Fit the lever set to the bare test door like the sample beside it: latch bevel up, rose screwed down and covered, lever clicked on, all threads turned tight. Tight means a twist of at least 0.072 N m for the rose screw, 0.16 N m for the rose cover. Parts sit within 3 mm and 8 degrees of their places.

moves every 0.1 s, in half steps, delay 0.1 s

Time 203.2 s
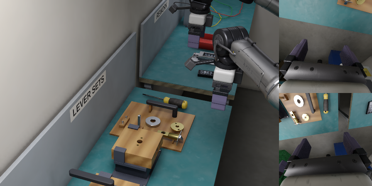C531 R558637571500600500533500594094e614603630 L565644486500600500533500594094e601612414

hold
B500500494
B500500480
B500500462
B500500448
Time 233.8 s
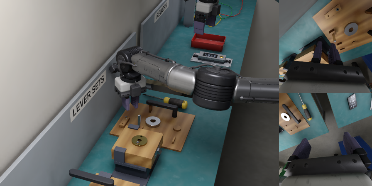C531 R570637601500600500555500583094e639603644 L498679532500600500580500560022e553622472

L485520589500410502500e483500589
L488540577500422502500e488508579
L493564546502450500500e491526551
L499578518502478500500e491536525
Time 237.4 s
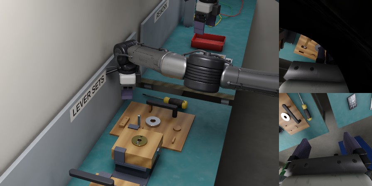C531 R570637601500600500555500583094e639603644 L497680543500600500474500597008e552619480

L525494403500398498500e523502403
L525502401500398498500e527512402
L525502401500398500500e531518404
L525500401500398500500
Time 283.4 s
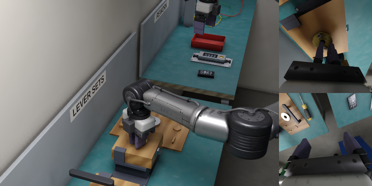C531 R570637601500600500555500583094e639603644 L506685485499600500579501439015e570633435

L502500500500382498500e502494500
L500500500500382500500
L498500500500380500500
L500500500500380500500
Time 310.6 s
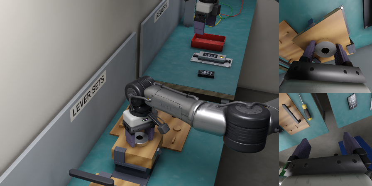C531 R570637601500600500555500583094e639603644 L507686490500600500414500449056e569631436

L502500498
L502500500
hold
L502500502
L500500502
hold
L498500500
hold
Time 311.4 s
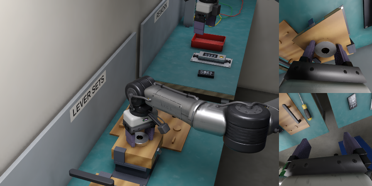C531 R570637601500600500555500583094e639603644 L507686490500600500414500449056e569631437

L500500498
L500502498
hold
hold
hold
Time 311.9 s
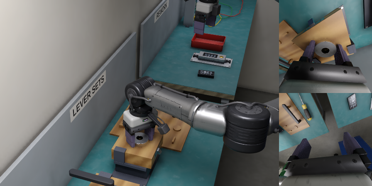C531 R570637601500600500555500583094e639603644 L507686490500600500414500449056e569631436

hold
L500500500500548500500
L500500500500596500500
L500500500500612500500
L500500500500614500500
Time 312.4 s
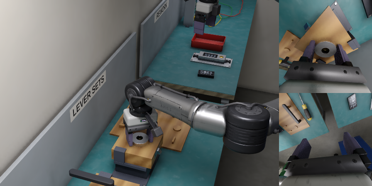C531 R570637601500600500555500583094e639603644 L507686490500600500400500491056e569632436

L500500500500616500500
L500500500500616500500
L500500500500614500500
L500500500500614500500e500498500
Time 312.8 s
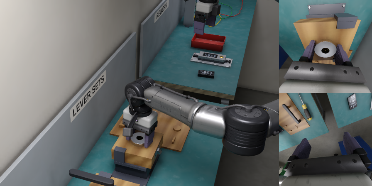C531 R570637601500600500555500583094e639603644 L507686490500600500428500570056e569633436

L500500498500614500500
L500500498500614500500
L500500498500616500500e502496500
L500500498500616500500
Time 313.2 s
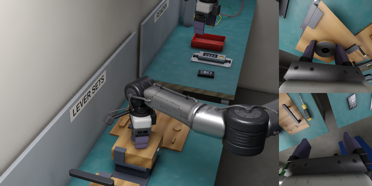C531 R570637601500600500555500583094e639603644 L507686490500600500505500600056e569632436

L500500498500614500500
L500500498500614500500
L500500498500616500500
L500500498500616500500e502498498
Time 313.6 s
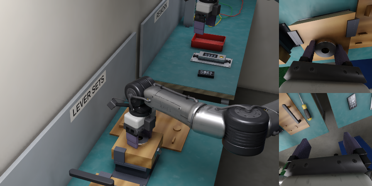C531 R570637601500600500555500583094e639603644 L507686490500600500579500561056e569633436

L500500498500614500500
L500500498500614500500
L500500498500616500500
L500500498500616500500e500498500
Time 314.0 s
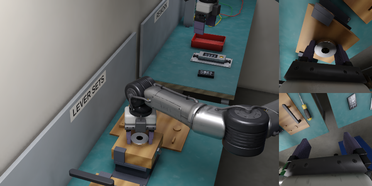C531 R570637601500600500555500583094e639603644 L507686490500600500598500480056e569634436

L500500498500614500500
L500500498500614500500
L500500498500614500500
L498500498500616500500e500494502
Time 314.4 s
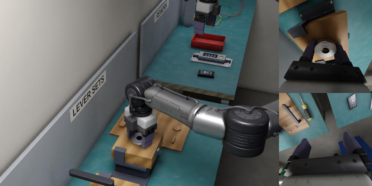C531 R570637601500600500555500583094e639602644 L507686490500600500549500413056e569634436

L498500498500616500500
L498500498500612500510
L498500500500592500509
L498500500500566500500
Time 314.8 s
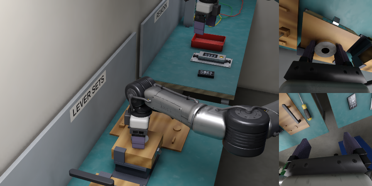C531 R570637601500600500555500583094e639603644 L507686490500600500468500405056e569634436

L498500500500534500500
L500500500500512500500
hold
hold
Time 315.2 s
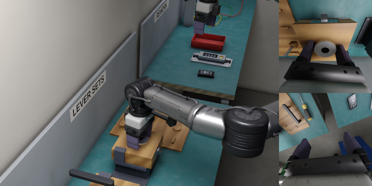C531 R570637601500600500555500583094e639603644 L507686490500600500448500415065e569634436

hold
hold
L500500500500450500500
L500500500500400500500e498494502
L500500500500382500500
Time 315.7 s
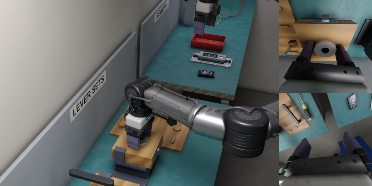C531 R570637601500600500555500583094e639603644 L507687490500600500471500404065e569634436

L500500500500382500500
L500500500500382500500
L500500500500380500500e500498500
L500500500500380500500
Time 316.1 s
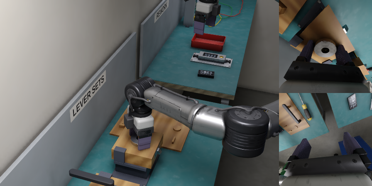C531 R570637601500600500555500583094e639602644 L507686490500600500555500417065e569633436

L500500500500382500500
L500500500500382500500e500494502
L500500500500380500500
L500498500500380500500
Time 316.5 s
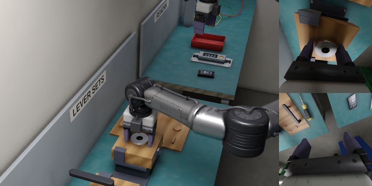C531 R570637601500600500555500583094e639603644 L507687490500600500600500491065e569633436

L500500500500382500500
L500500500500382500500
L500500500500382500500e498496502
L500500500500382500500
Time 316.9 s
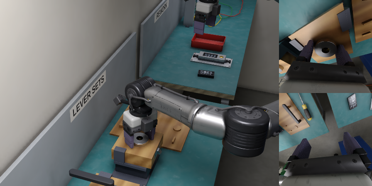C531 R570637601500600500555500583094e639603644 L507686490500600500570500571065e569633436

L500500500500382500500
L500502500500380500500e502494500
L500500500500380500500
L500498500500382500500
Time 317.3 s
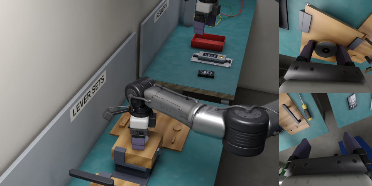C531 R570637601500600500555500583094e639603644 L507687490500600500489500599065e569632437

L500500500500382500500
L500500500500380500500
L500500500500380500500e500498500
L500500500500382500500
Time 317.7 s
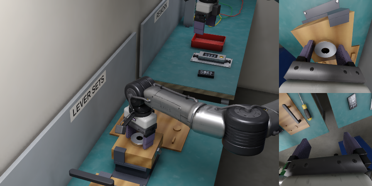C531 R570637601500600500555500583094e639603644 L507686490500600499416501554065e569633437

L500500500500382502500e500496500
L500500500500382502500
L500498500500390500486
L500502500500430500500
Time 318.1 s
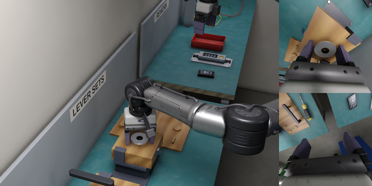C531 R570637601500600500555500583094e639603644 L507686490500600500405500470065e569632436

L500500500500474500500
hold
hold
hold
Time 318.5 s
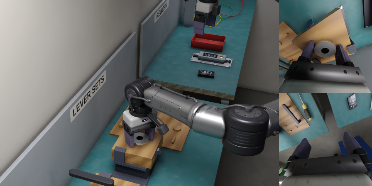C531 R570637601500600500555500583094e639603644 L507686490500600500413500450056e569633436

L498500500500508500500
L498500500500548500493e502492500
L498500500500590500504
L500500500500612500500
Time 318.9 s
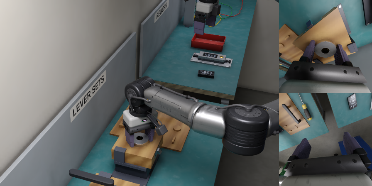C531 R570637601500600500555500583094e639603644 L507686490500600500404500473056e569632437

L500500500502614500500
L500500500500614500500e500498500
L500500500500616500500
L500500500500616500500
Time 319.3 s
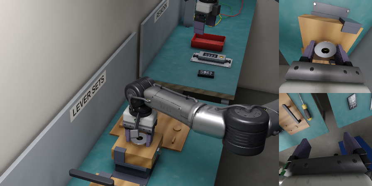C531 R570637601500600500555500583094e639603644 L507687490500600500416500554056e569632436

L500500500500614500500
L500500500500614500500e500500500
L500500500500616500500
L500500500500616500500
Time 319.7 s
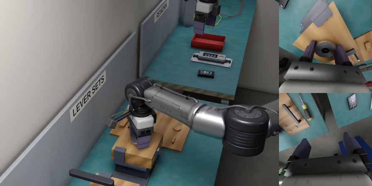C531 R570637601500600500555500583094e639603644 L507687490500600500486500599056e569633436

L500500500500614500500e500500500
L500500498500614500500
L500500498500616500500
L500500498500616500500e500500500
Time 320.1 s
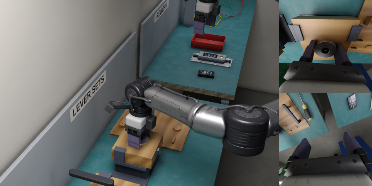C531 R570637601500600500555500583094e639603644 L507687490500600500566500575056e569633436

L500500498500614500500
L500500498500614500500
L500500498500616500500e500500500
L500500498498616500500
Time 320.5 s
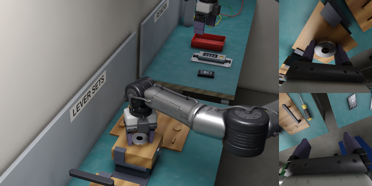C531 R570637601500600500555500583094e639603644 L507687490500600500600500510056e569633436

L500500498498614500500
L500500498500614500500e500500500
L500500498500616500500
L498500498500616500500
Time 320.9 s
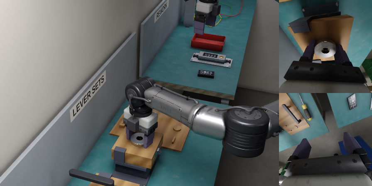C531 R570637601500600500555500583094e639603644 L507687490500600500565500424056e569633436

L498500498500614500500e498500502
L498500498500614500500
L498500498500610500510
L498500498500592500509
